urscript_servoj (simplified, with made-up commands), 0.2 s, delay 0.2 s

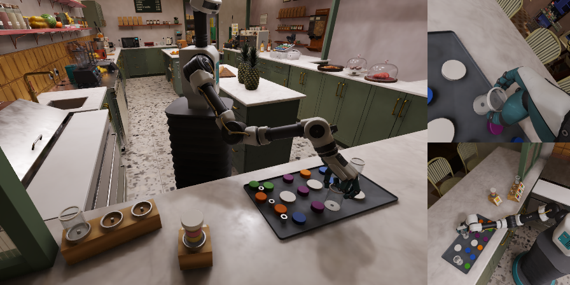R joints 36 30 71 10 -76 25, 571 -522 81, 0 0 -100, 81 -58 0, 47, tips 15 13 125, 24 75 126, 6 76 126, -10 40 66, -21 39 59. Torso joints 429. Base. Camera 275 -1145 580, -18 86 -48, 98 19 -2
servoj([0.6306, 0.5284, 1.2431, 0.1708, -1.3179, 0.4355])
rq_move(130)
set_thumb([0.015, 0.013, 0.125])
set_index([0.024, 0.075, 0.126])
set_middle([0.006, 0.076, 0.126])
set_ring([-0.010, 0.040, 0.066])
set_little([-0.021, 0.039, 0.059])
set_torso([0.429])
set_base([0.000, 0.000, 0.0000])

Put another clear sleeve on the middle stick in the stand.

servoj([0.6342, 0.5330, 1.2551, 0.1746, -1.3335, 0.4350])
rq_move(177)
set_thumb([0.016, 0.031, 0.123])
set_index([0.023, 0.069, 0.125])
set_middle([0.006, 0.069, 0.124])
set_ring([-0.010, 0.040, 0.062])
set_little([-0.021, 0.039, 0.056])
set_base([0.000, 0.000, 0.0002])
